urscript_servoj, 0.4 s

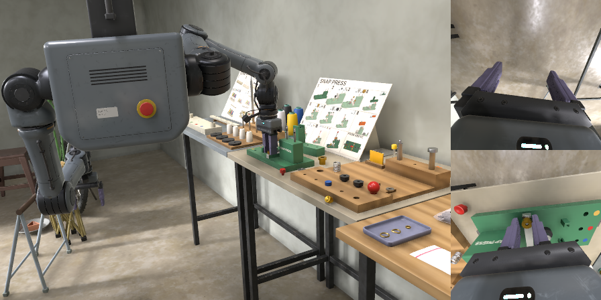R joints 108 -7 113 125 63 3 -132, 298 -480 852, 0 -1 -100, 95 30 0, 27. L joints 7 0 -4 95 3 -102 2, 469 220 673, 0 0 -100, 0 100 0, 94. Torso joints 330. Base. Camera -1126 -71 1268, 95 -16 -26, -19 -98 -7
servoj([1.8846, -0.1256, 1.9762, 2.1850, 1.0916, 0.0531, -2.3115]) # right
rq_move(181) # right
servoj([0.1141, 0.0009, -0.0761, 1.6592, 0.0471, -1.7731, 0.0293]) # left
rq_move(0) # left
set_torso([0.330])
set_base([0.000, 0.000, 0.0000])

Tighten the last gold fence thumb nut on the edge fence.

servoj([1.8849, -0.1243, 1.9782, 2.1862, 1.0888, 0.0526, -2.2748]) # right
rq_move(255) # right
servoj([0.1118, 0.0007, -0.0765, 1.6611, 0.0473, -1.7732, 0.0296]) # left
set_base([0.000, 0.000, -0.0001])
